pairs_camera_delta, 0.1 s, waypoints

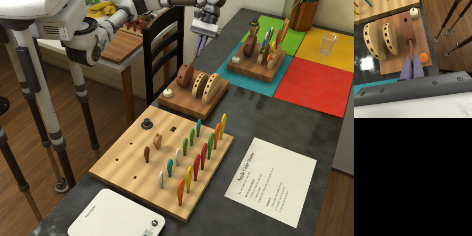R 84 -263 1333, -31 94 14, -88 -34 34, 5. Base. Camera 844, 2 -73 -68

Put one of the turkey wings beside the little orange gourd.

position x=-2 y=+4 z=-1 rotation rx=+0.2 ry=+0.1 rz=+0.0 grip=-5 | base forward=+0 left=+0 turn_left=+0.0
